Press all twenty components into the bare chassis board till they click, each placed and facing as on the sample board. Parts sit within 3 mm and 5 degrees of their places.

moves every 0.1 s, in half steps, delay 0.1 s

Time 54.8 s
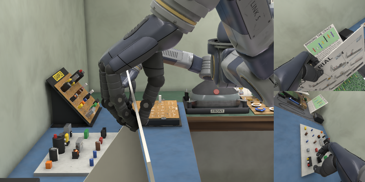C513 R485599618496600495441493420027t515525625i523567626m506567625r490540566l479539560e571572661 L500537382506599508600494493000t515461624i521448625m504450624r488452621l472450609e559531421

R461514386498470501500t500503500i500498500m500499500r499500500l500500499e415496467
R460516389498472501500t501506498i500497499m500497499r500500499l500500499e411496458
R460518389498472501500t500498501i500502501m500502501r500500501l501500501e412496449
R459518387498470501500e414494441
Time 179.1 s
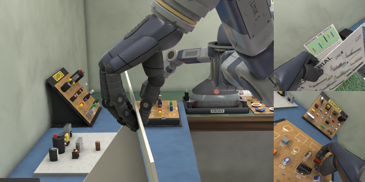C513 R513618713497600499400497507018t515530624i523563625m506563625r490541561l478540555e602557669 L500537382506599508600494493000t515460623i521448625m503450624r487452622l472450609e558531421

R503500498r500500502l500500502
Rr500500502
hold
Rr500500502l501500501
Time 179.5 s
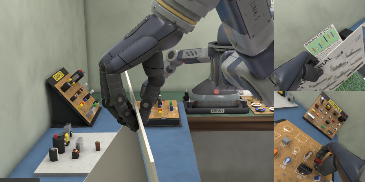C513 R513618713497600499400497507018t515530624i523563625m506563625r490541565l478540558e602557669 L501537382506599508600494493000t515460623i521448625m503450624r487452622l472450609e558531421

R501500502r500499501l501500501
R501492502
R502476499l500499501e502480503
R496460488
R488446469
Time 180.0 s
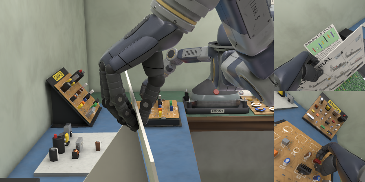C513 R513615712497600499400497507018t515530624i523563625m506563625r490540566l479539559e603554669 L500537382506599508600494493000t515460623i521448625m503450624r487452622l472450609e558531421

R475442444t500494500i500506500m500507500
R464448418e511452502
R455458399m500505500e500448503
R450468388e485452503
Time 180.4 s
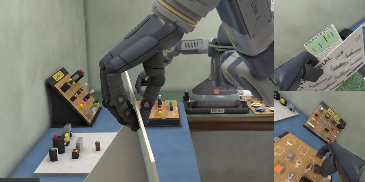C513 R506604698497600500400497507029t515525624i523569625m506569625r490540566l478539559e605544670 L501537382506599508600495493000t515460623i521448625m503450624r487452622l472450609e558531421

R448478385e477450502
R449486387e467452502
R449488387e451454500
R446490386501500502500e437456498
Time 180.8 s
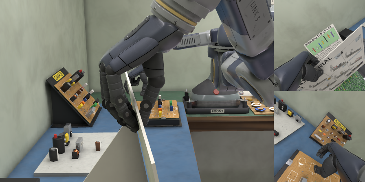C513 R494599673497600500400497507030t515524624i523569626m506570625r490540566l478539559e597533670 L500537382506599508600494493000t515460623i521448625m503450624r487452622l472450609e558531421

R449496387e429460494
R448498385e428488495
R448500385498500501500
R447504388
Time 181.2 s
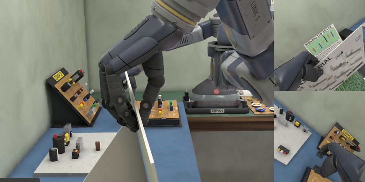C513 R482598647496600500400496506030t515524624i523569626m506570625r490540566l478539559e581529669 L500537382506599508600494493000t515460623i521448625m503450624r487452622l472450609e558531421

R448506389e405498477
R449508387e402502469
R449508387500500503500e402510462
R449512387e403514453
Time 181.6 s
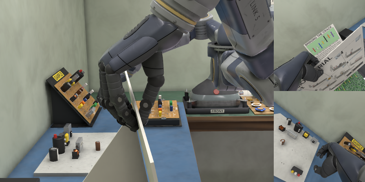C513 R470600622496600500400496506030t515524624i523569626m506570625r490540566l478539559e559530662 L500537382506599508600494493000t515460623i521448625m503450624r487452622l472450609e559531421

R449516387e403516443
R450518388e408522436
R451520393e411528426
R453524396e420530422
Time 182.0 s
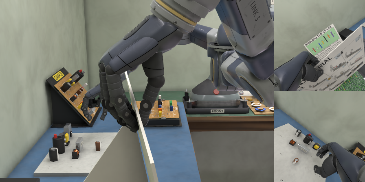C513 R458604597496600500400496506030t515524624i523569626m506570625r490540566l478539559e538534648 L500537382506599508600494493000t515460623i521448625m503450624r487452622l472450609e559531421

R457528405500498503500e432530421
R465530419e446530428
R472530436e460528440
R479532453e470526450
